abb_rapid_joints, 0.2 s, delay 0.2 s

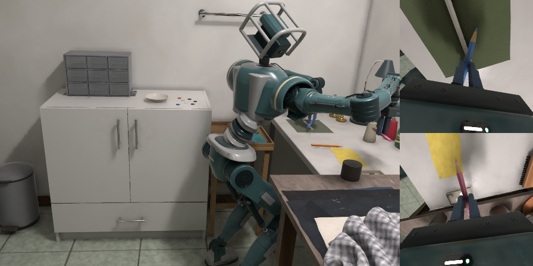R joints -30 100 44 115 104 -98 -40, 360 -392 932, 0 1 -100, 95 -32 0, 12. L joints 86 35 -90 107 -93 89 -67, 423 107 809, 0 -1 -100, 64 -77 0, 12. Torso joints 267. Base. Camera -842 -1400 1416, 36 87 -35, 93 -37 4
T_ROB_R: MoveAbsJ [-30.3,100.1,43.7,114.5,103.8,-97.7,-39.5], vmax, fine, tool0;
T_ROB_R: g_MoveTo 11.6;
T_ROB_L: MoveAbsJ [85.9,34.8,-89.8,107.5,-93.5,88.5,-67.4], vmax, fine, tool0;
T_ROB_L: g_MoveTo 11.6;
Set_torso [267.4];
Set_base [0.0,0.0,0.0];

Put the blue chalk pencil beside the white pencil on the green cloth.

T_ROB_R: g_MoveTo 8.8;
T_ROB_L: MoveAbsJ [85.5,41.5,-89.2,108.1,-93.8,88.7,-55.6], vmax, fine, tool0;
T_ROB_L: g_MoveTo 9.2;
Set_base [-0.1,0.0,0.0];
